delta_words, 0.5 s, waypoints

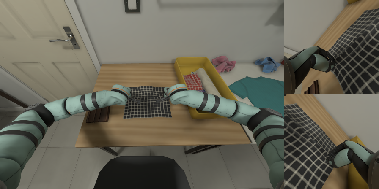R 136 513 345, 0 100 1, 1 -1 100, 0, tips 14 35 103, 18 47 105, 4 45 104. L -79 515 347, 1 100 3, -1 3 -100, 0, tips 15 -41 101, 18 -49 105, 4 -45 103. Base. Head 0 46. Camera 549, 0 81 59, 100 0 0

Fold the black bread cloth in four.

R left 1 up 9 tipaway 0t503527485i499480489m501492496 L up 9 tipaway 0t503478486i498521490m500506497 B500500500
